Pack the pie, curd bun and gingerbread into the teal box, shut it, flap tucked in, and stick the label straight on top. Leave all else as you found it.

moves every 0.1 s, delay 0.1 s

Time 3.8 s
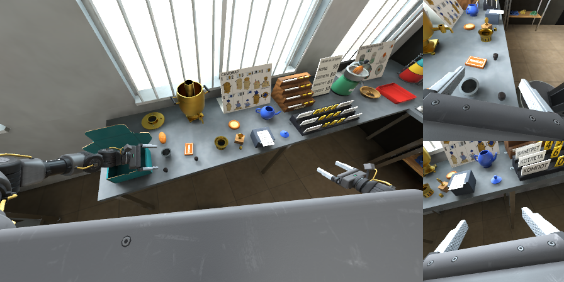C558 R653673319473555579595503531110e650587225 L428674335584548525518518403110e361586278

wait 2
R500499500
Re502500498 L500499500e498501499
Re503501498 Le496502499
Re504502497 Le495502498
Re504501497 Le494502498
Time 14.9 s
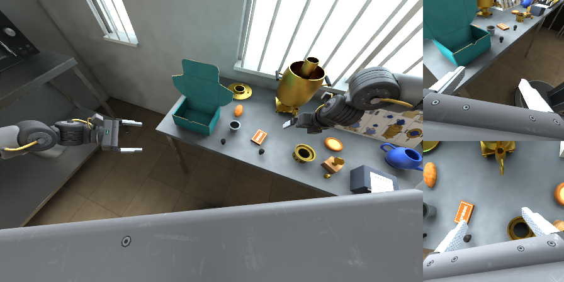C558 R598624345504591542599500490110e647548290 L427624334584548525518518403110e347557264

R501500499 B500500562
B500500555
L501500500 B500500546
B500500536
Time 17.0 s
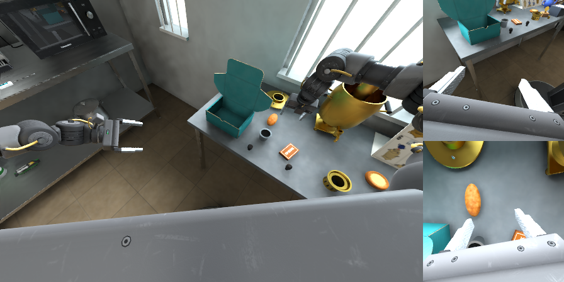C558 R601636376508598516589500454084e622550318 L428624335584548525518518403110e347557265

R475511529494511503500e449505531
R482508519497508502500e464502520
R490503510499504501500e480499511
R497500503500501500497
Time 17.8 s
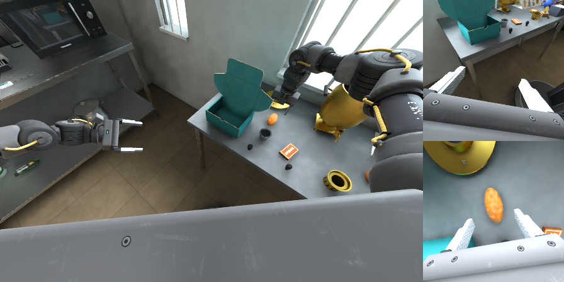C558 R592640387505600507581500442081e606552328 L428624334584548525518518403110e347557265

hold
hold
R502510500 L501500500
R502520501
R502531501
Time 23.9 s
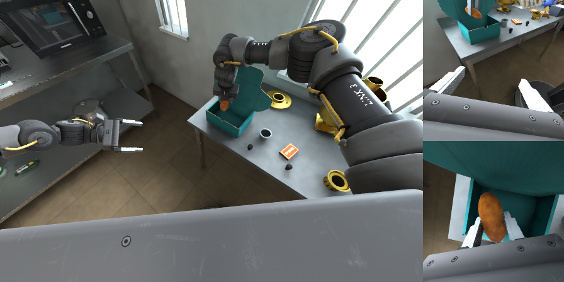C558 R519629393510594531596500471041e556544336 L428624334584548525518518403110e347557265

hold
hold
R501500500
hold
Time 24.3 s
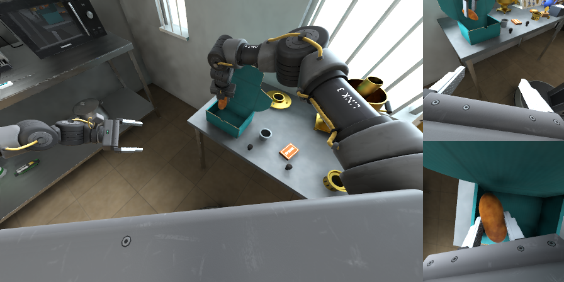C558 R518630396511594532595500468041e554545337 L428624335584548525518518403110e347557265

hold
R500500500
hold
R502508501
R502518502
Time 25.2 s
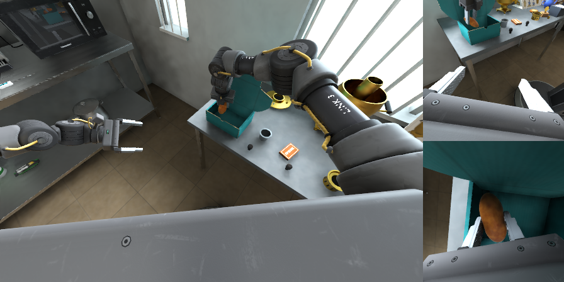C558 R519644397511594532595500468041e551557336 L428624335584548525518518403110e347557265

R501536500
R499526499501500500519
R500514500
hold
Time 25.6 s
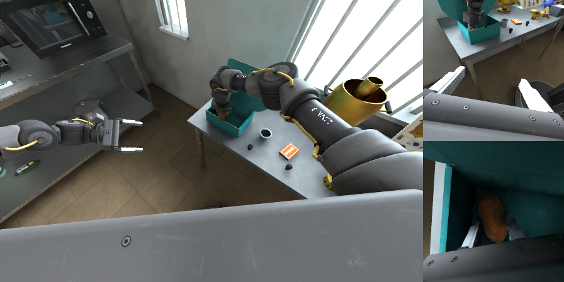C558 R519658397511594532595500468041e548565334 L428624335584548525518518403110e347557265

hold
R500500500
hold
hold
hold
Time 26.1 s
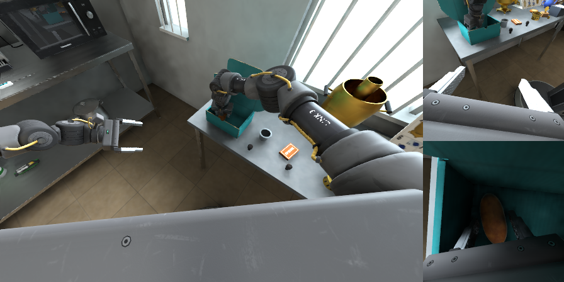C558 R520659397511594533595500468060e548566334 L428624335584548525518518403110e347557265

R500489500
R500477500e506480504
R500460501e509468506
R502452498e512462506
R506447492500498500500
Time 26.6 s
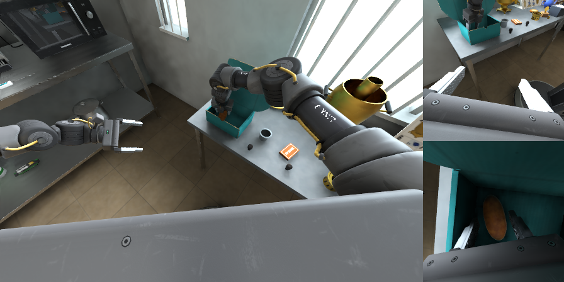C558 R520648397511594533595500468060e552555336 L428624335584548525518518403110e347557265

R514453483500495500503
R524468471500491500500
R534483462501489500506
R539493456501488500500
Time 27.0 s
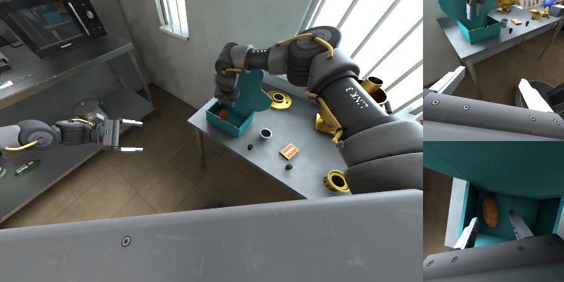C558 R526632389508593535597500476066e571542337 L428624335584548525518518403110e347557265

R541495455500489500500
R542496456499490500500
R543498456499491500505
R545500457498492500500e553493481
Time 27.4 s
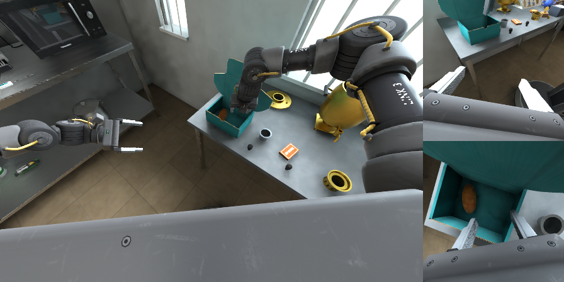C558 R542630372503593537600500491071e595539332 L428624335584548525518518403110e347557265

R546501458496494500500e552495478
R547503460495495500500
R548505461494496500505
R550506463493497499500
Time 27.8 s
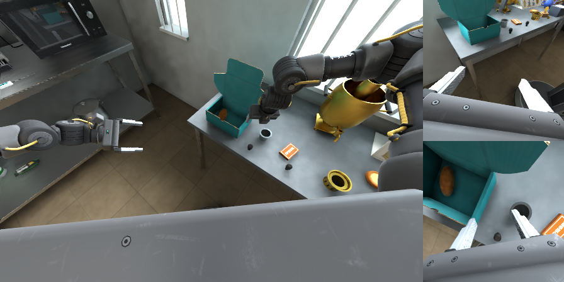C558 R560630355500594533600500499076e616538322 L428624335584548525518518403110e347557265

R551507465493498499503
R552509467493499500500
R552510469492500500503e543506459
R554510470492501500500e540505456
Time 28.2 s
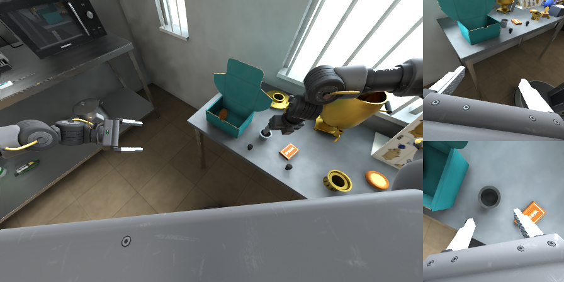C558 R580633342499597524600500501082e635541306 L428624335584548525518518403110e347557265

R555509472493501500500
R555509475494502500500
R557510476495503499505
R557509478496503499500
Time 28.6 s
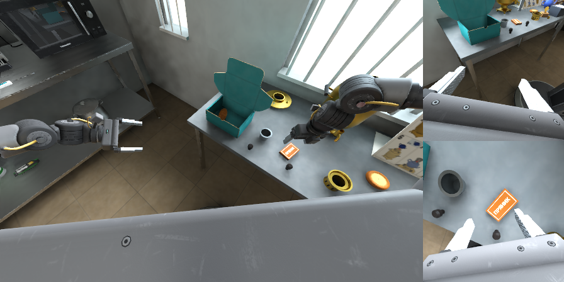C558 R601636331500599515600501499087e649544287 L428623335584548525518518403110e347557265

R557508479496503500503
R557506480497503500500
R558506480498504500503
R557505481499504499500
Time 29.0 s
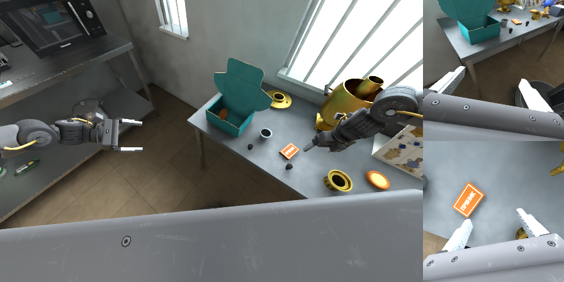C558 R624639322500599510600501495093e657549267 L428623335584548525518518403110e347557265

R558504481499505499503
R557502480499505500500
R557501479499506500503
R556500478498506500500
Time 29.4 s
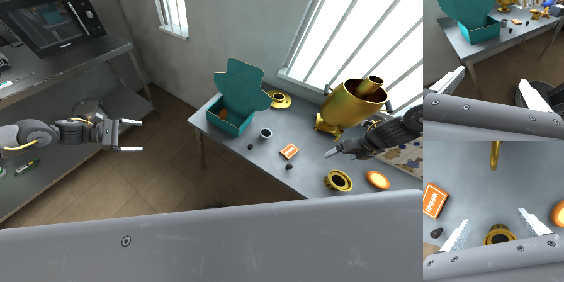C558 R647641314500600509599501489099e660552251 L428623335584548525518518403110e347557265

R556500477498507499503
R556499477497508500500
R555499476497510500503
R554498477496511500500
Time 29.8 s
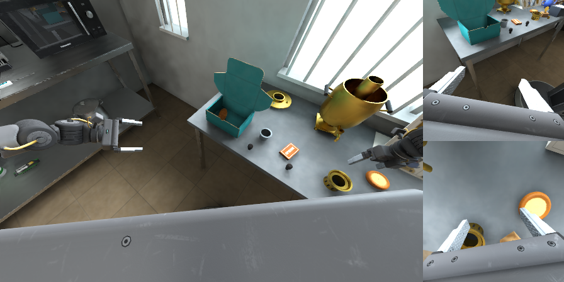C558 R669640305500600506598501479105e660553244 L428623335584548525518518403110e347557265

R550498479496512500500
R539498485496510500500
R527499490497507500500
R514499496
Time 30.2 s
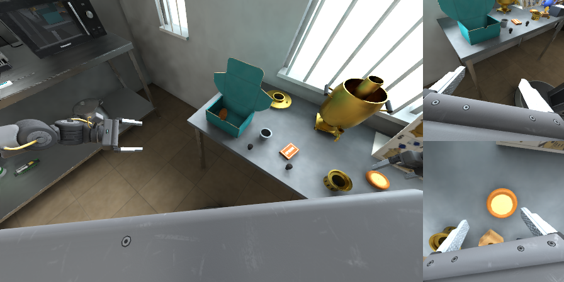C558 R687640297499600501594501465105e660552247 L428623335584548525518518403110e347557265

hold
R500500501500501499500
hold
R499500501500500500500
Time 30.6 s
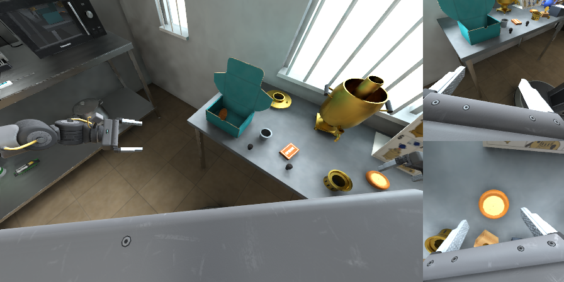C558 R689640296500600500593500463105e660552247 L428623335584548525518518403110e347557265

R500505500
R501514500500500500500
R501525499
R500534500
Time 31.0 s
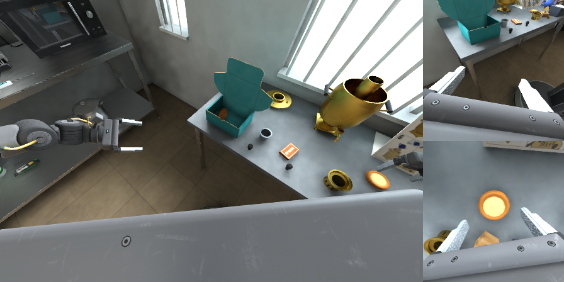C558 R689643296500600500593500463105e660552249 L428623335584548525518518403110e347557265

R500537500
R500534500
R500526500
R500518500
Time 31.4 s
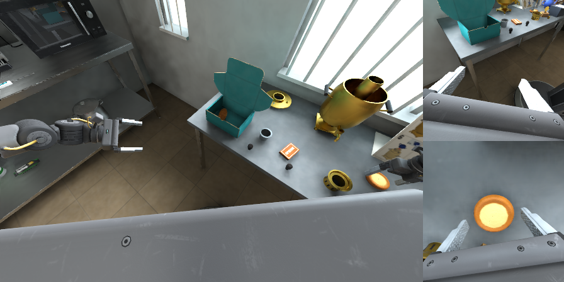C558 R689657296500600499593500463105e659553255 L428623335584548525518518403110e347557265

R500511499
hold
hold
hold
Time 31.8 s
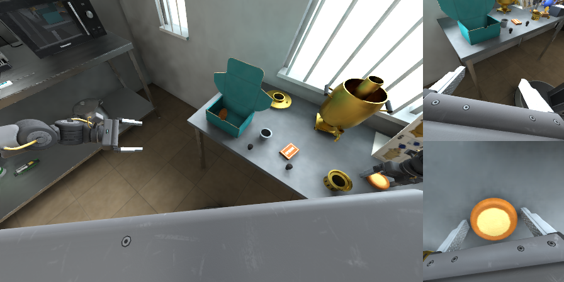C558 R690661296500600500593500463105e659554257 L428623335584548525518518403110e347557265

R500501500500500500460
R500501500500500500460
R500501500500500500460
R500501500500500500460
R501501500500500500472
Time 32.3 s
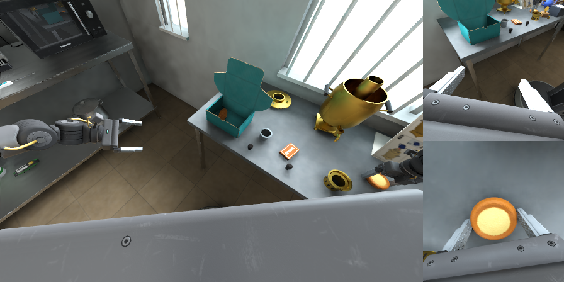C558 R689661296500600500593500463077e659554257 L428623335584548525518518403110e347557265

hold
hold
R500501500500500500497
hold
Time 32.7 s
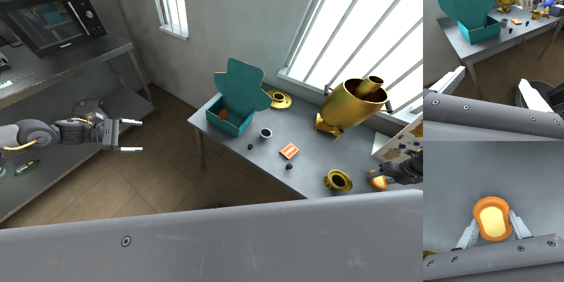C558 R690661296500600500593500463054e659554257 L428623335584548525518518403110e347557265

hold
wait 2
R500494500
R500486500500501500503
R500475500
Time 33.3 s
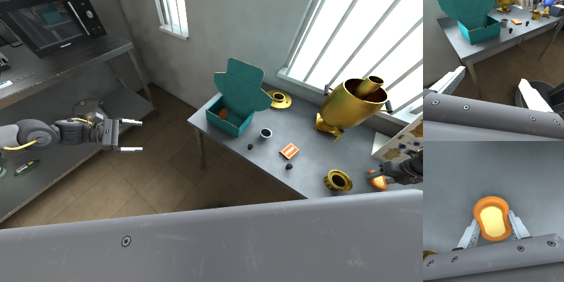C558 R689660296500600500593500463054e659553255 L428623335584548525518518403110e347557265

R500468499500500500500
R500464499
R500464500500500500497
R500471501
